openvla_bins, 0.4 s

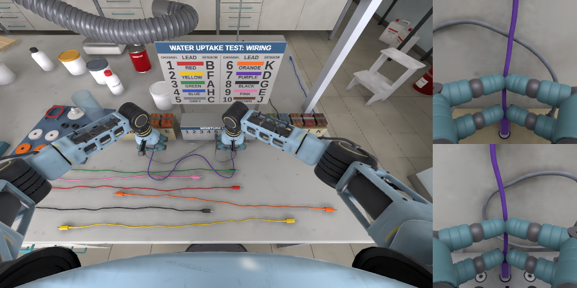R 61 16 733, 0 48 88, -100 0 0, 0, tips 19 -6 109, 19 7 109, -19 9 109, -19 -9 109. L -260 17 734, 0 48 88, -100 -1 0, 0, tips 19 6 109, 19 -7 109, -19 -9 109, -19 9 109. Base. Head 0 56. Camera 644, 0 -56 -83

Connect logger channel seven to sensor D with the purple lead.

128 123 131 128 128 128 0 128 128 128 128 128 128 128 128 128 128 128 128 128 122 131 128 128 128 1 128 128 128 128 128 128 128 128 128 128 128 128 128 128 128 128 128
